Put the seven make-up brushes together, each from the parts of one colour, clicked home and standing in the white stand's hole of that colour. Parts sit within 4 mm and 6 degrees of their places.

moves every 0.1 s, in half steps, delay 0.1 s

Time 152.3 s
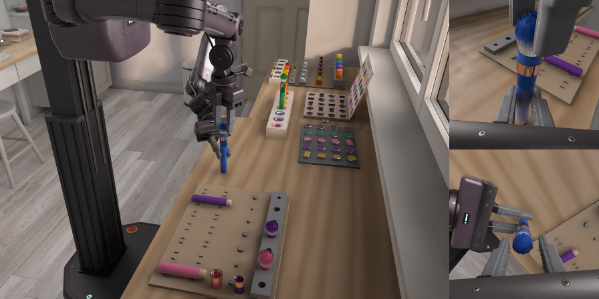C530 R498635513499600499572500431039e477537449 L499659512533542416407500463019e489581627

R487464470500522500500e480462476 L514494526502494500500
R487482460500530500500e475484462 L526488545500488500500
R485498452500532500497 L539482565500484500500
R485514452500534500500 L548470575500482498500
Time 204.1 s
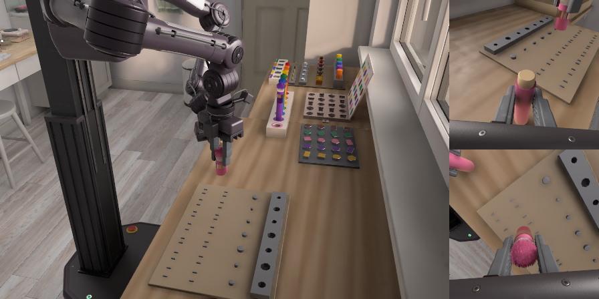C530 R497639476500600500573500431029e455541423 L499658512533542416407500464022e489581627

R500482600e566486565 Le502500500
R500480600e563478572
R501482598e555486572
R501490586e545498566 Le500500498
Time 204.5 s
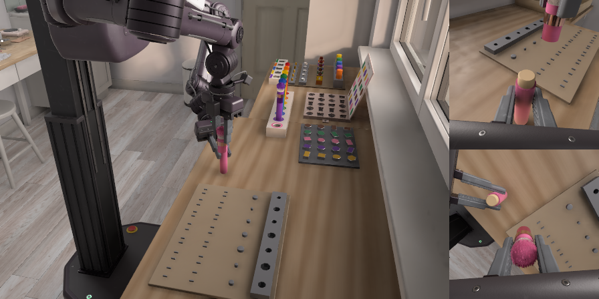C530 R498635499500600499573500431029e470538437 L499659512533542416407500464022e489581627

R500498566500500502500e535494558
R499506541e524490542
R498512517e511494520
R498506502
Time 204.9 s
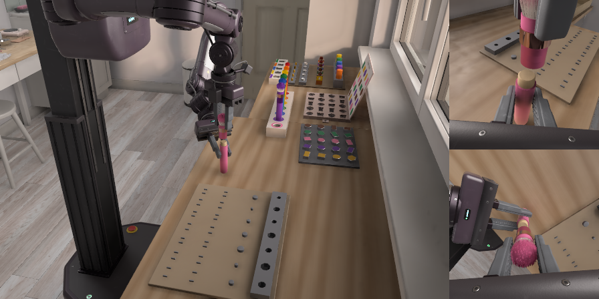C530 R498635514499600499573501431029e478537450 L499658512533542415407500464022e489581627

hold
hold
R498500498
hold
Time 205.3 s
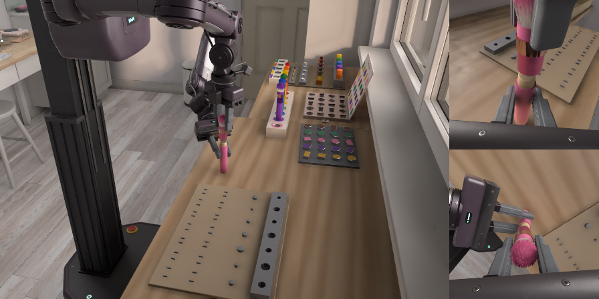C530 R498636514499600500573501431029e478536451 L499659512533542416407500464022e489581627

hold
R498500498
R497500497
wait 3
R500502500
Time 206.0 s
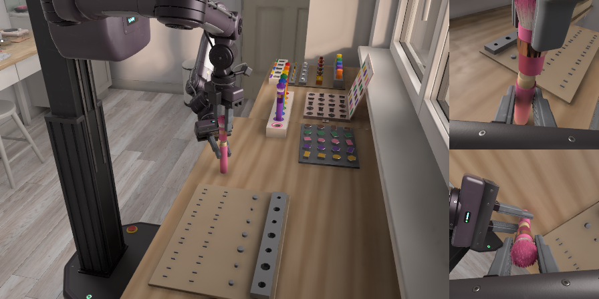C530 R498636514499600500573501431029e478537451 L499659512533542416407500464022e489581627

R500504500500500498500
R498506500
R498510500502500498500
R498514500
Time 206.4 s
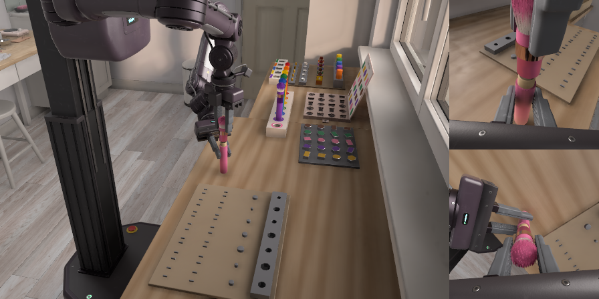C530 R498637514500600500573500431029e478537451 L499659512533542416407500464022e489581627

R498514500
R498512500
R498508498
R498504498
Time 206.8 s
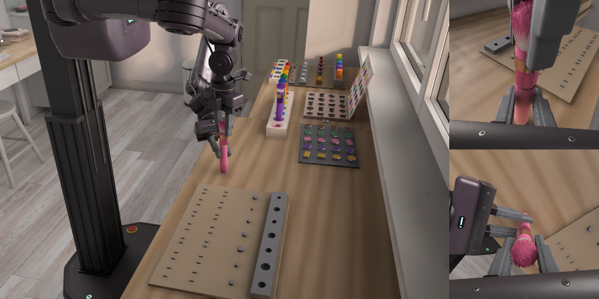C530 R498641514500600500573500431029e478539451 L499659512533542416407500464022e489581627

hold
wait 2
R498506498
R498512498
R497522497
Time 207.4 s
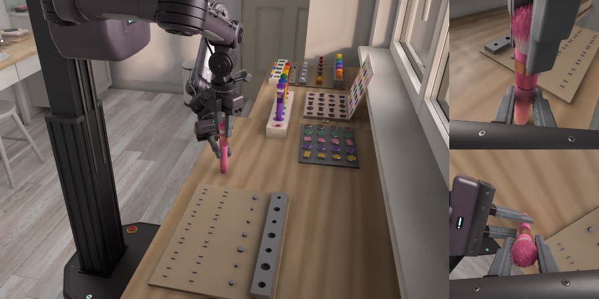C530 R498642514500600500573500431029e478540451 L499659512533543416407500464022e489581627

R497532495
R496536493
R494538493
R496534493
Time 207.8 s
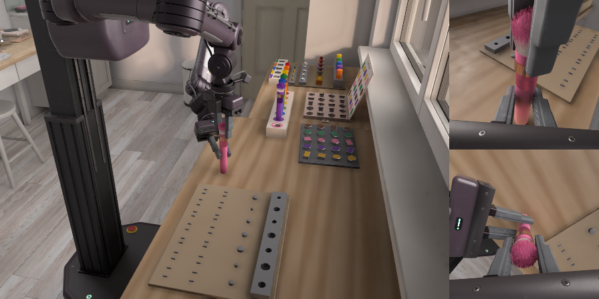C530 R498642515501600501573500431029e478541451 L499659512533542416407500463022e489581627

R496528493
R497514495
R497500497
R497492497e501488504
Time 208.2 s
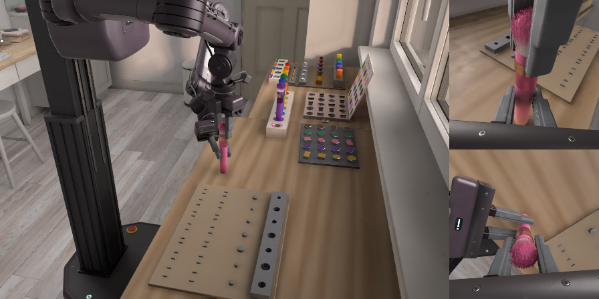C530 R498642514501600501573500431028e478541451 L499659512533543416407500463022e489581627

R496486499
R494486501
hold
hold
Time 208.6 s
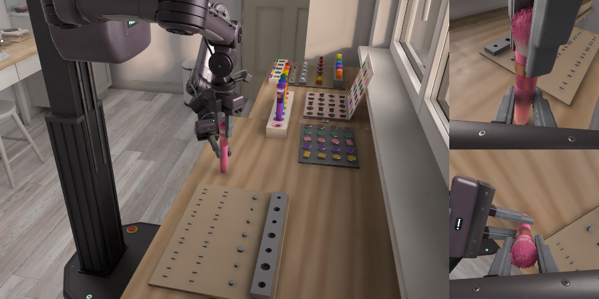C530 R498641514501600500573499431028e478539451 L499658512533542415407499464022e489582628

R500494500
R498498498500500500500
hold
hold
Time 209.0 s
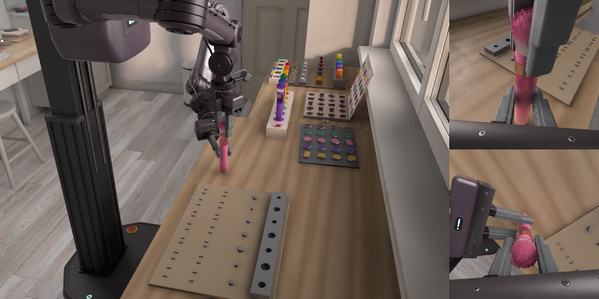C530 R498641514501600500573499431028e478539451 L499658512533542415407499464022e489581628

hold
R498498498500500500515
hold
hold
hold
